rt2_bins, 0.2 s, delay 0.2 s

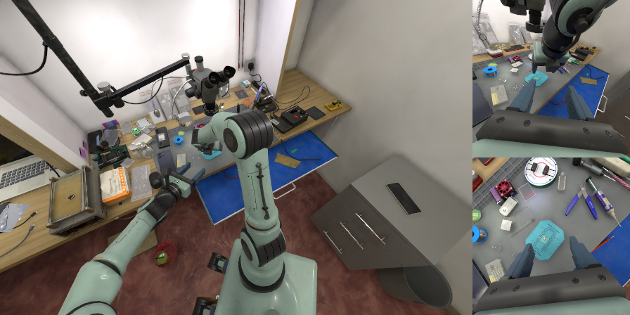R 235 -541 77, 8 -48 -87, -99 -17 1, 70. L 237 -366 151, -15 -94 -31, -99 16 1, 60. Camera -23 -69 753, 16 -54 -82, -96 -28 0

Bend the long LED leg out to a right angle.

1 128 128 128 128 128 128 65 128 128 128 128 128 128 92
